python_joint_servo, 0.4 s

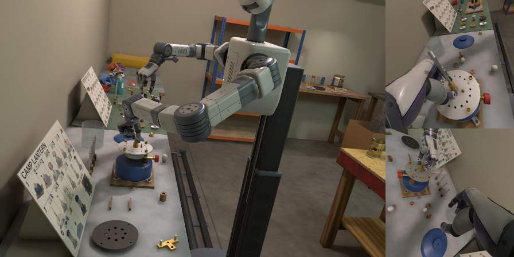R joints 47 81 -51 125 86 -54 -4, 444 -275 1133, 0 0 -100, 71 71 0, 27, tips 15 18 124, 15 76 125, 6 44 75, -10 40 67, -21 39 60. L joints 62 34 -83 95 87 -47 -1, 478 4 1000, -31 -16 -94, -50 86 2, 13, tips 15 -27 125, 15 -66 126, 7 -44 74, -10 -40 66, -22 -39 59. Torso joints 862. Base. Camera 513 1326 1538, -19 -92 -33, -98 14 15
right.servo_j([0.827, 1.410, -0.886, 2.181, 1.496, -0.946, -0.065])
right.gripper.move(0.027)
right.move_thumb(0.015, 0.018, 0.124)
right.move_index(0.015, 0.076, 0.125)
right.move_middle(0.006, 0.044, 0.075)
right.move_ring(-0.010, 0.040, 0.067)
right.move_little(-0.021, 0.039, 0.060)
left.servo_j([1.076, 0.600, -1.446, 1.666, 1.517, -0.823, -0.019])
left.gripper.move(0.013)
left.move_thumb(0.015, -0.027, 0.125)
left.move_index(0.015, -0.066, 0.126)
left.move_middle(0.007, -0.044, 0.074)
left.move_ring(-0.010, -0.040, 0.066)
left.move_little(-0.022, -0.039, 0.059)
torso.move(0.862)
base.move(0.000, 0.000, 0.000)

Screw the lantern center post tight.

right.servo_j([0.827, 1.407, -0.887, 2.177, 1.496, -0.947, -0.068])
right.move_thumb(0.015, 0.017, 0.124)
left.servo_j([0.943, 0.654, -1.364, 1.874, 0.919, -0.838, 0.765])
left.move_thumb(0.014, -0.027, 0.125)
left.move_index(0.016, -0.066, 0.126)
left.move_middle(0.006, -0.044, 0.073)
left.move_little(-0.021, -0.039, 0.059)
